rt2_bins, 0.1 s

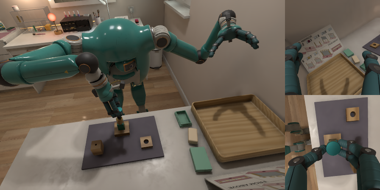R 449 -48 149, 6 26 -96, 99 -10 4, 21, tips 0 -20 145, 12 19 146, -12 18 146. L 407 437 333, 88 -41 -22, -47 -79 -40, 126, tips 0 75 145, 12 -74 147, -12 -74 147. Base. Camera 880 5 604, -74 10 -67, 18 98 -6

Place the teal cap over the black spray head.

0 128 127 128 128 128 128 243 128 129 128 128 128 128 128 128 128 128 128 128 128 128 128 0 128 128 128 128 128 128 128 128 128 128 128 128
